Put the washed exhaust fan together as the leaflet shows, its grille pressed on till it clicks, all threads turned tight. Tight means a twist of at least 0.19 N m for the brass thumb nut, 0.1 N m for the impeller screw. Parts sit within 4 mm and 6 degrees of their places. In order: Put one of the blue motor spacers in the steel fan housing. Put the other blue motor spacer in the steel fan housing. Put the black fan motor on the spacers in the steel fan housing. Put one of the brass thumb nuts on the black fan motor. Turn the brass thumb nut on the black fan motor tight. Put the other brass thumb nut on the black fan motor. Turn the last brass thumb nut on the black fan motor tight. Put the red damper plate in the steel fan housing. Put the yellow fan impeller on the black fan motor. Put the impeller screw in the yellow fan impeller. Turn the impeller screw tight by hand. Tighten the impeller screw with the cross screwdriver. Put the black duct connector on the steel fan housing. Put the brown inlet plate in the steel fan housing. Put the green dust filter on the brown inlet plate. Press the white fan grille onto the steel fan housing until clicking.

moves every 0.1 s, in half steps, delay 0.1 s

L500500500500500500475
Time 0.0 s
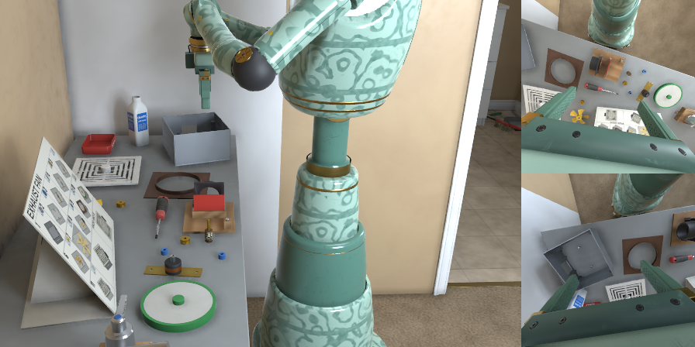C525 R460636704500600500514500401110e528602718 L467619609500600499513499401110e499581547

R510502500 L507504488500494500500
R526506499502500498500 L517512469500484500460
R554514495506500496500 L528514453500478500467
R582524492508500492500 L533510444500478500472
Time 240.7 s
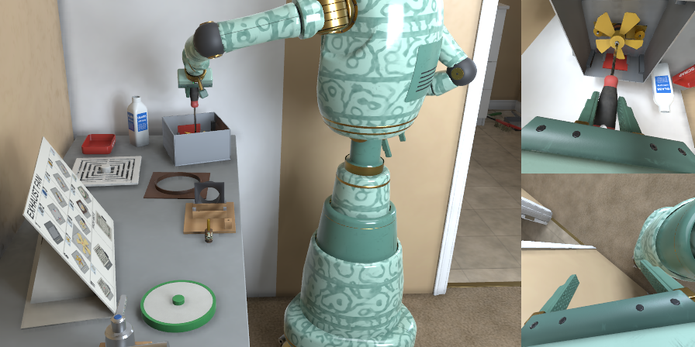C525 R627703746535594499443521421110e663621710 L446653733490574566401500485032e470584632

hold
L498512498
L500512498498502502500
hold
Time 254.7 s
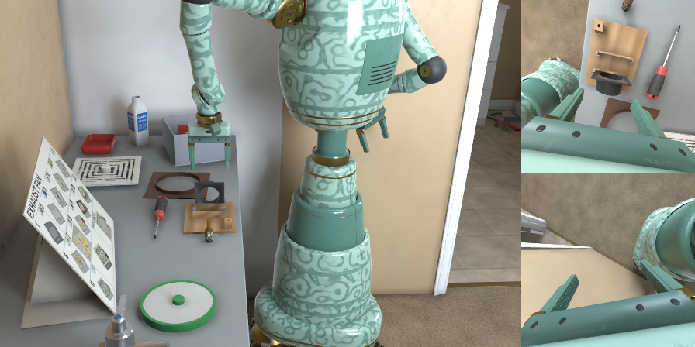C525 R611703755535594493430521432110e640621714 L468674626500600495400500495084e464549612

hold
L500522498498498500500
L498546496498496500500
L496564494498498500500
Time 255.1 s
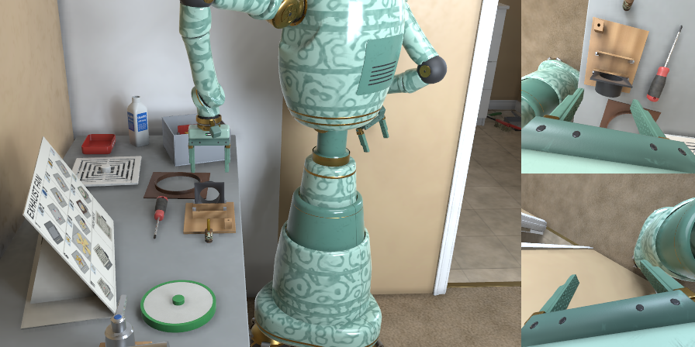C525 R611703755535594493430521432110e640621714 L468678626500600494400500494084e463551612

L496568494498498500500
L500562496
L502548498
L502530498498500500500
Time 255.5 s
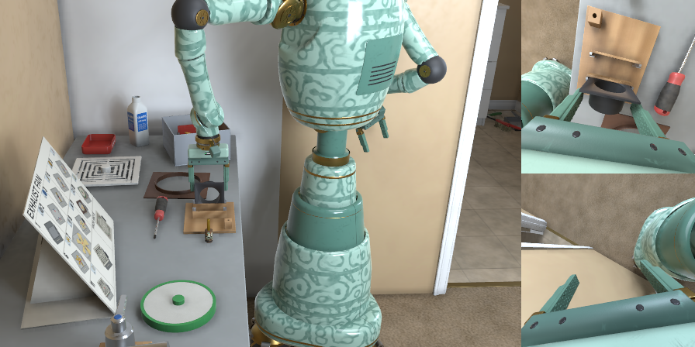C525 R611703755535594493430521432110e640621714 L467691625501600494400500493084e459565613

L500518498
hold
hold
hold
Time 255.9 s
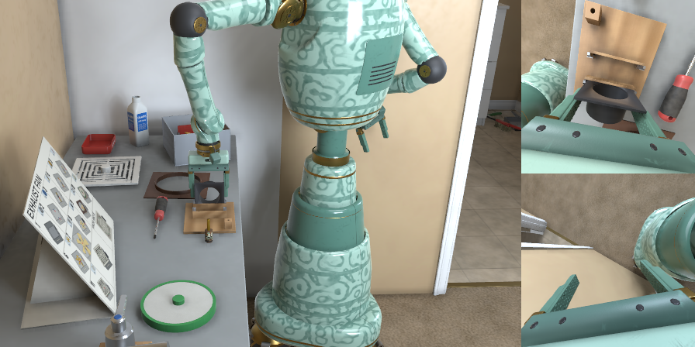C525 R611703755535594493430521432110e640621714 L467695625500600493400500493084e458569614

hold
L500500500500500500469
hold
hold
hold
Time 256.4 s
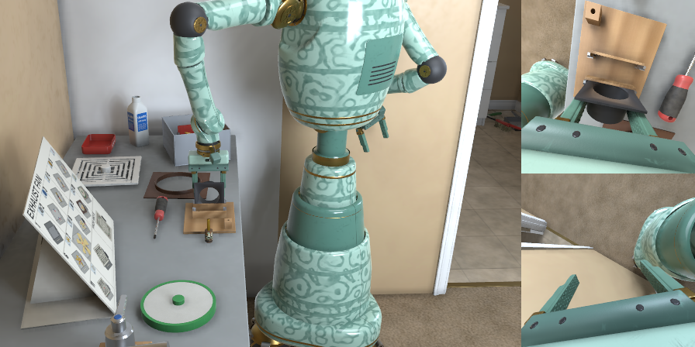C525 R611703755535594493430521432110e640621714 L467695625501600493400500493065e458569614

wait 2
L500472502
L498444508
L487430527
L474432549502498500500
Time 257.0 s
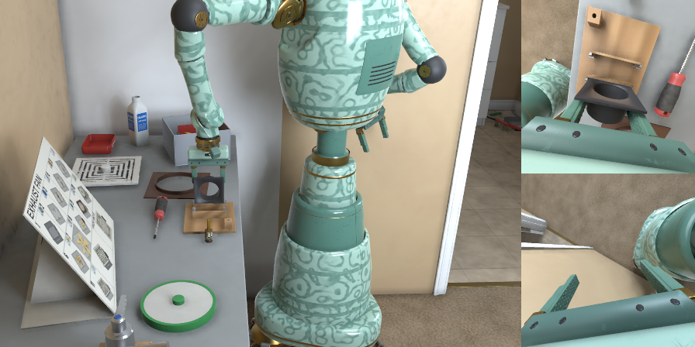C525 R611703755535594493430521432110e640621714 L467689625500600493400500493065e459564613

L461446572e508470498
L452460586502498500500
L446464595502496500500
L448466595502496500500
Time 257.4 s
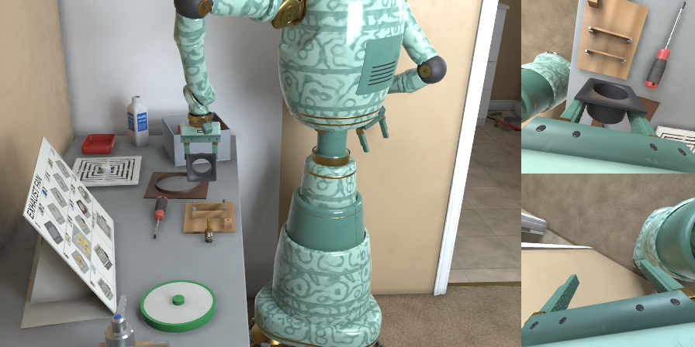C525 R611703755535594493430521432110e640621714 L459677640501600494400500491065e461557612

L457466598502496502500
L465466602502496502500
L475466603502494500500
L483466605502494500500
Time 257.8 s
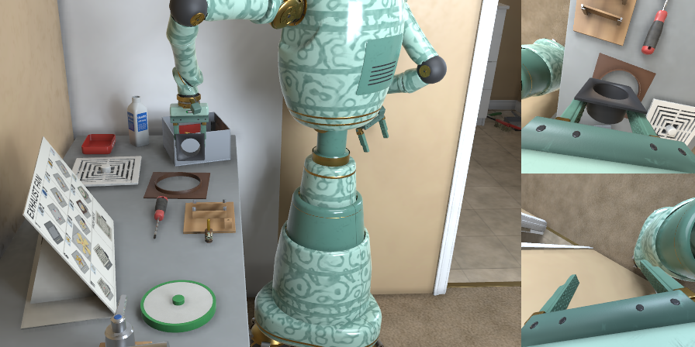C525 R611703755535594493430521432110e640621714 L450670661501600495401500488065e458562615

L487466607502494500500
L489464607502494500500
L491464607502494502500
L489466605500494502500
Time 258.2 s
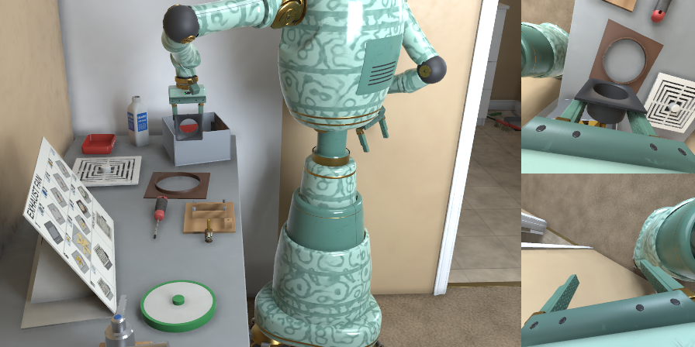C525 R611703755535594493430521432110e640621714 L447662684501600496401501483065e452574622

L489468605500494500500
L489470607502494500500e466548586
L487478609502494502500e468542592
L485486609502494502500
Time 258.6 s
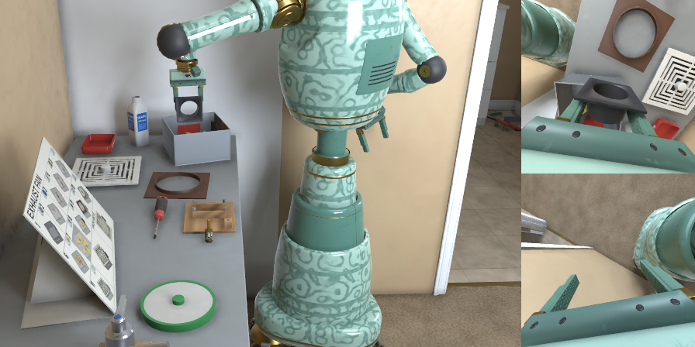C525 R611703755535594493430521432110e640621714 L444656707501600497402501479065e445587637

L483498609502494500500
L481506611502492500500
L481510609502492502500
L481512609504492502500
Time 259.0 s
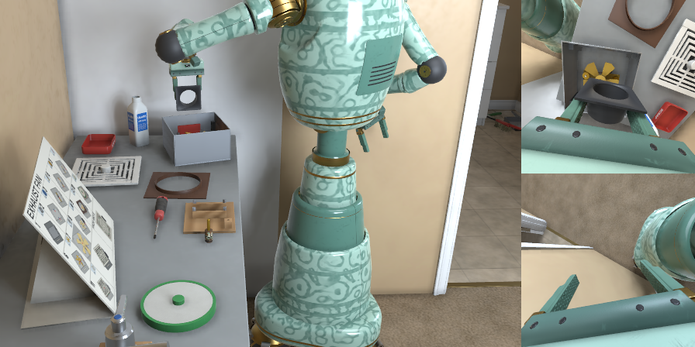C525 R611703755535594493430521432110e640621714 L441655731502600498403501474065e441595659

L481516609504492502500
L481522605504492502500
L484540589502492502500
L485558565502494502500
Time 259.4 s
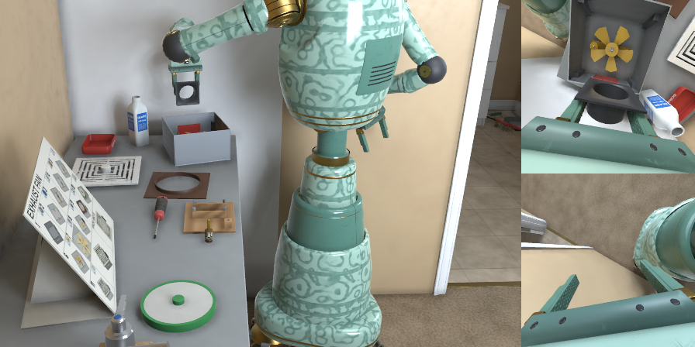C525 R611703755535594493430521432110e640621714 L437658754501600499405501468065e443599682

L492572532
L496576508
L498560498
L498540496
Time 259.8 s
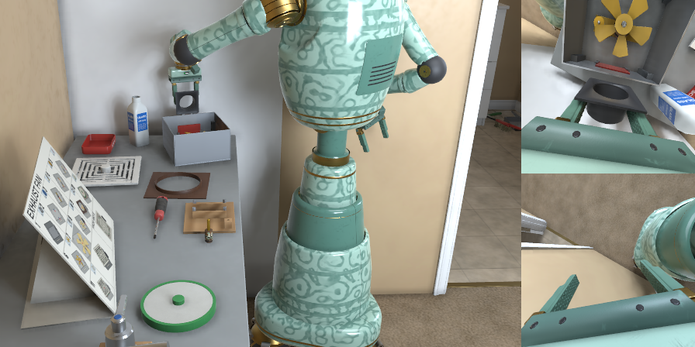C525 R611703755535594493430521432110e640621714 L436672763501600499406501466065e449605693

L498522496
hold
hold
hold
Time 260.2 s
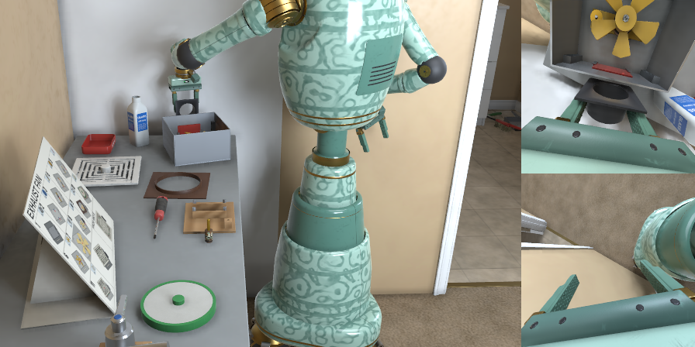C525 R611703755535594493430521432110e640621714 L435677763501600500406501466065e450608693

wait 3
L502500498
L504502496
L504504494
L504506492
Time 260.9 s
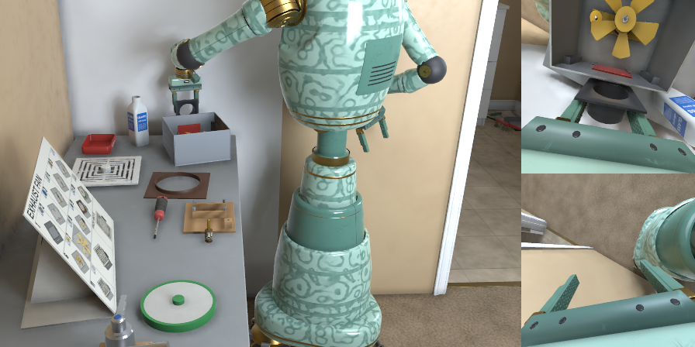C525 R611703755535594493430521432110e640621714 L435677762501600500406500466065e450608693

L506506490498500500500
L506506492
L504508494
L502510496
